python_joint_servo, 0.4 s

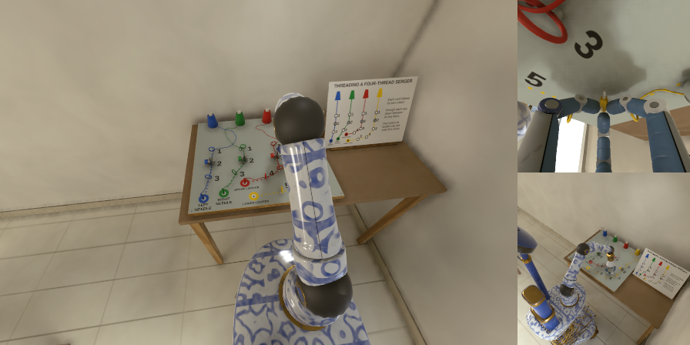R joints -12 39 -21 94 -10 63 68, 492 -111 802, -27 -34 -90, 39 -89 22, 10, tips 0 -14 132, 11 7 132, -10 6 131. Torso joints 408. Base. Head -6 51. Camera 15 142 1426, 62 -7 -78, -11 -99 0
arm.servo_j([-0.205, 0.677, -0.358, 1.643, -0.172, 1.104, 1.195])
arm.gripper.move(0.010)
arm.move_thumb(0.000, -0.014, 0.132)
arm.move_index(0.011, 0.007, 0.132)
arm.move_middle(-0.010, 0.006, 0.131)
torso.move(0.408)
base.move(0.000, 0.000, 0.000)
head.move(-0.113, 0.897)

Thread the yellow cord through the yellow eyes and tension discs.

arm.servo_j([-0.203, 0.618, -0.341, 1.704, -0.207, 1.049, 1.108])
arm.gripper.move(0.008)
arm.move_thumb(0.000, -0.013, 0.132)
arm.move_index(0.010, 0.005, 0.131)
arm.move_middle(-0.010, 0.005, 0.131)
head.move(-0.111, 0.897)
